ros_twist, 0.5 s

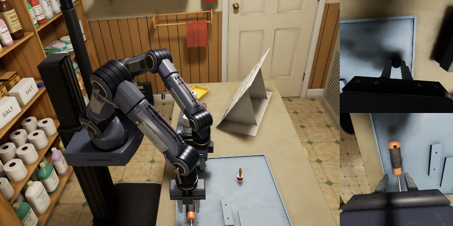R 418 -472 69, 0 0 -100, 100 4 0, 44. L 462 -224 26, 0 0 -100, 6 100 0, 24. Base. Camera 489 -1055 867, -14 81 -57, 99 10 -10

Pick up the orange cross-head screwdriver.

right_twist: {linear: {x: 0.007, y: 0.007, z: -0.052}, angular: {x: 0.00, y: 0.00, z: 0.05}}
right_gripper: {position: 0.042}
left_twist: {linear: {x: 0.000, y: 0.000, z: -0.001}, angular: {x: 0.00, y: 0.00, z: 0.00}}
left_gripper: {position: 0.000}
cmd_vel: {linear: {x: 0.000, y: 0.000}, angular: {z: 0.000}}
